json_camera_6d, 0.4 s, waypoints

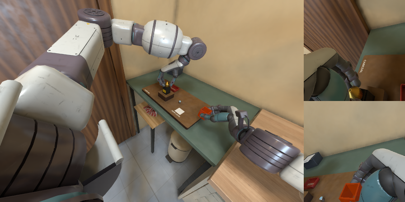R 276 59 505, -48 -1 88, 81 -39 44, 34, tips 22 29 153, 29 83 154, 6 83 154. L 101 -116 668, 0 75 66, 98 14 -15, 24, tips 21 -34 153, 34 -78 154, 9 -78 155. Base. Camera 473, 0 -75 -66
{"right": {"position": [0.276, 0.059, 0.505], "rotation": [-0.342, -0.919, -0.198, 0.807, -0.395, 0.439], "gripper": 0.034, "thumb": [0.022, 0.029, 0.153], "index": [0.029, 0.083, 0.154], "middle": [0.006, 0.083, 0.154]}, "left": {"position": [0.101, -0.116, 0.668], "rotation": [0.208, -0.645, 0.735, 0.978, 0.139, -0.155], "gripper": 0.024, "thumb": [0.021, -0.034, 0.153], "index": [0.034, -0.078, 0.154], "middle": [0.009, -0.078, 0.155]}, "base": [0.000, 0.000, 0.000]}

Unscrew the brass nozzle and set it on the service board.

{"right": {"position": [0.277, 0.059, 0.505], "rotation": [-0.341, -0.919, -0.198, 0.807, -0.394, 0.439], "gripper": 0.019, "thumb": [0.024, 0.058, 0.145], "index": [0.029, 0.065, 0.149], "middle": [0.006, 0.073, 0.151]}, "left": {"position": [0.102, -0.116, 0.668], "rotation": [0.703, -0.470, 0.534, 0.711, 0.461, -0.531], "gripper": 0.036, "thumb": [0.022, -0.028, 0.153], "index": [0.034, -0.084, 0.154], "middle": [0.009, -0.087, 0.154]}, "base": [0.000, 0.000, 0.000]}
